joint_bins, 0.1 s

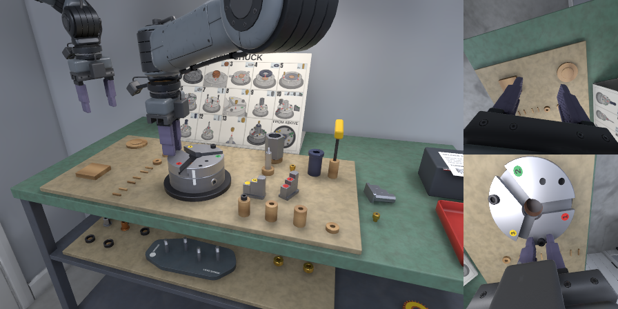R joints -3 -1 -58 83 25 -82 120, 248 64 101, 1 -1 -100, -100 -6 0, 22. L joints 18 56 -50 101 -68 -37 -1, 331 330 160, 0 0 -100, 91 -40 0, 62. Torso joints 786. Base. Camera -302 -285 382, 85 31 -43, 33 -94 -2

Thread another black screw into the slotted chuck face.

129 130 130 129 107 127 102 58 128 128 128 128 128 128 128 168 128 128 128 128
